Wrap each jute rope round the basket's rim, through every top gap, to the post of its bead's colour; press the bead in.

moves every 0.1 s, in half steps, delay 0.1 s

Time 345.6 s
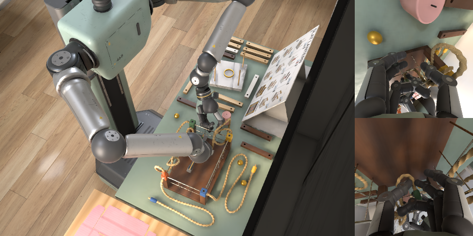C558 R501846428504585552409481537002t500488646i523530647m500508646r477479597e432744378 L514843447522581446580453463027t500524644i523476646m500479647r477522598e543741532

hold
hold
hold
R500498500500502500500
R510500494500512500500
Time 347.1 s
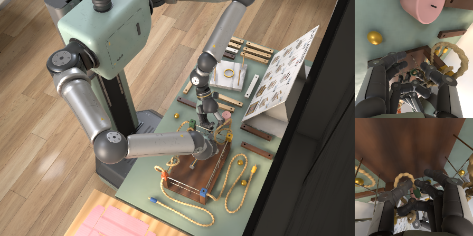C558 R508846430511585551414483548003t500488646i523530647m500508646r477479597e433747379 L514843447522581446580453463027t500524644i523476646m500479647r477522598e543741532

hold
R498498499
hold
hold
hold
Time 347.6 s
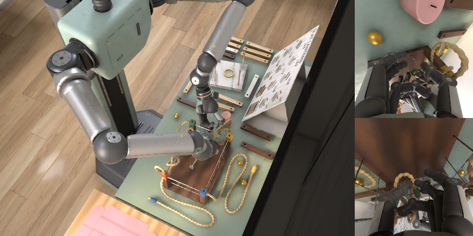C558 R508846430511585551414483548003t500488646i523530647m500508646r477479597e433746379 L514843447522581446580453463027t500524644i523476646m500479647r477522598e543741532

R498486506491498495500 L498494501508500510500
R499472510483494493500 L498488499513500522500
R499462512483490493500 L498484499515500527500
R500464515485492496500 L499484502517500528500
R500470515487494496500 L498484501517500528500
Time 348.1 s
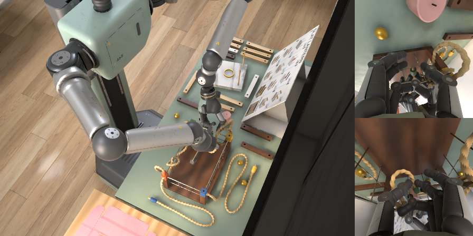C558 R508839431513590541411492545002t500488646i523530647m500508646r477479597e433740380 L514841447507589456587473458027t500523644i523476646m500479647r477522598e543737533

R502478517488494497500 L498486499515500527500
R504490524 L499486496515500529500
R507500529499498498500 L499486496515500529500e498494493
R505504518499500498500e512500509 L499490498509500519500e498494491
L498496499
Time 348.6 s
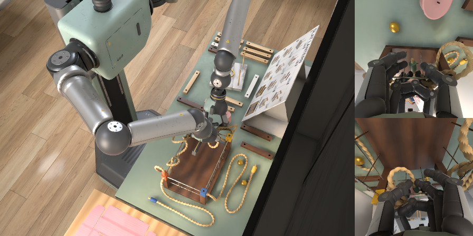C558 R509838436514592537410496543002t500488646i523530647m500508646r477479597e436738382 L514838446486593467590499457027t500523644i523476646m500479647r477522598e542735533

hold
hold
hold
hold
hold
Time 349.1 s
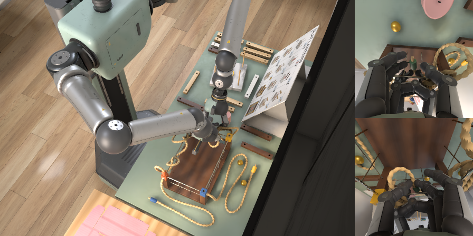C558 R509838436514592536410497543002t500488646i523530647m500508646r477479597e437737382 L513838446485593468590500457027t500523644i523476646m500479647r477522598e542734533

R498498501
L498500501500496500500
L494504498498486501500
L492506498496482501500
hold
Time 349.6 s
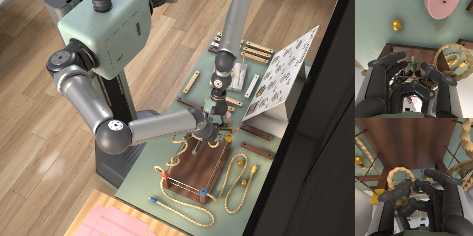C558 R509838436514592536410497543002t500488646i523530647m500508646r477479597e437737382 L513839446486593466593500463027t500523644i523476646m500479647r477522598e542735533

L498498499500496500500
hold
hold
Lt500494501m500506500
Lt500493501
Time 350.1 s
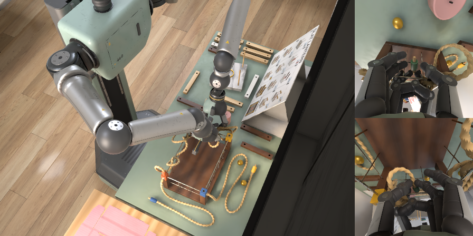C558 R509838436514592536410497543002t500488646i523530647m500508646r477479597e437737382 L513839446487593465594500466027t500523644i523476646m500479647r477522598e543736534

Lm500507500
Lt500496500m500507499
Lm500508499
Lm500508498
Lt500497499m500508498
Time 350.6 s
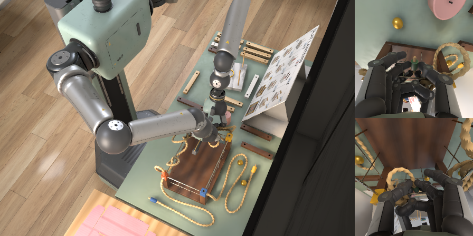C558 R509838436514592536410497543002t500488646i523530647m500508646r477479597e437737382 L513839446487593465594500466013t500518645i523476646m500487647r477522598e543736534

Lt500496498m500508497
Lt500494498
Lt500492497
Lt500491497
hold
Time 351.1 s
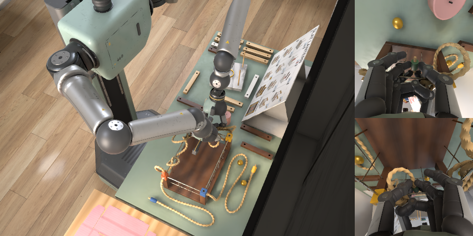C558 R509838437514592536410497543002t500488646i523530647m500508646r477479597e437737382 L513839446487593465594500466012t500517645i523476646m500488647r477522598e543736534

Rt500496500i500491500m500508501
Ri500490500
hold
hold
hold
